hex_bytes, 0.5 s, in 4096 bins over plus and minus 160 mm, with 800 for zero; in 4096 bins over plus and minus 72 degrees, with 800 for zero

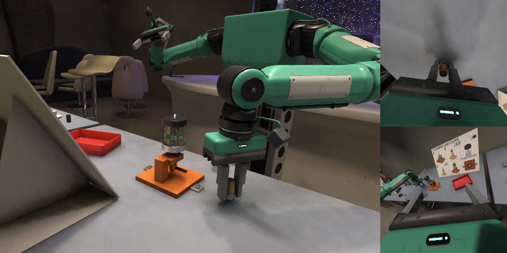R -158 -49 940, -14 36 -92, -93 28 24, 110. L 95 249 414, 1 100 0, -93 1 -38, 25. Camera 275, 2 28 96, 100 -6 0

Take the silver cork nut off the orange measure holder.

8008017FF80080080000080B7FF852800800800DD6
